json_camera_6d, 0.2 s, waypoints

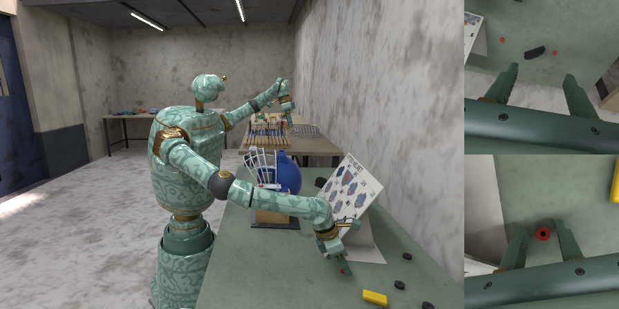R 348 344 808, 47 86 17, -12 26 -96, 38. L 313 -163 1411, 27 94 21, 12 -25 96, 63. Base. Camera 1327, -2 -97 -26
{"right": {"position": [0.348, 0.344, 0.808], "rotation": [0.873, -0.434, -0.224, -0.119, 0.256, -0.959], "gripper": 0.038}, "left": {"position": [0.313, -0.163, 1.411], "rotation": [-0.955, 0.238, 0.180, 0.118, -0.252, 0.961], "gripper": 0.063}, "base": [0.000, 0.000, 0.000]}

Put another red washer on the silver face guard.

{"right": {"position": [0.348, 0.348, 0.809], "rotation": [0.877, -0.428, -0.220, -0.117, 0.254, -0.960], "gripper": 0.038}, "left": {"position": [0.313, -0.163, 1.411], "rotation": [-0.956, 0.236, 0.175, 0.117, -0.243, 0.963], "gripper": 0.063}, "base": [0.000, 0.000, 0.000]}
